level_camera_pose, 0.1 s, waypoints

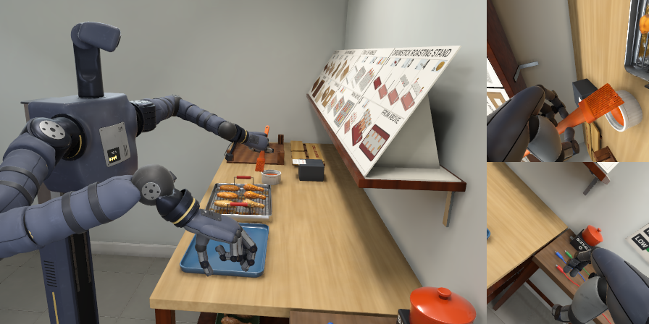R -29 403 670, 14 99 2, 98 -14 14, 54, tips 15 12 124, 23 81 125, 6 82 126, -10 40 66, -22 39 60. L 90 414 1614, 28 52 81, -94 0 33, 7, tips 18 -31 106, 18 -62 107, 6 -45 63, -10 -43 56, -22 -42 51. Base. Camera 1471, 0 28 96, 100 -1 0
R493601417514599502598486514054t500500500i500500500m500500500r500500500l500500500 L523604653528552581406500533007t500500500i500500500m500500500r500500500l500500500 B500500500

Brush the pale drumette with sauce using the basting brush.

R493601417514599502598486515053 L507611617550579535443500582000t501495497i501505497
